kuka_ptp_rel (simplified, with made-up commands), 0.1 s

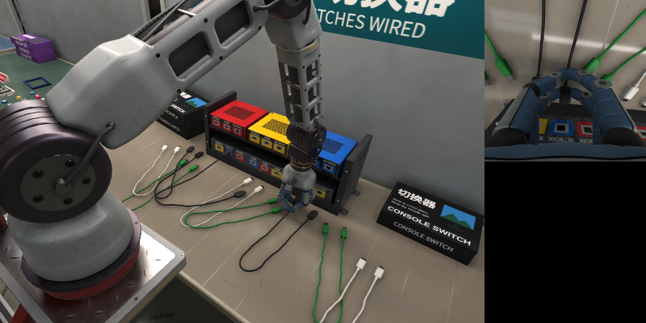R joints 15 59 103 0 18 -113, 699 -142 836, 0 0 -100, -13 99 0, 0, tips 18 -1 146, 18 8 147, -18 14 146, -18 -15 146. Torso joints 564. Base. Camera 66 -386 1481, 66 46 -59, 58 -81 2

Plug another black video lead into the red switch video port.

PTP_REL {A1 -2.05, A2 -1.30, A3 1.39, A4 0.00, A5 -0.10, A6 2.56}
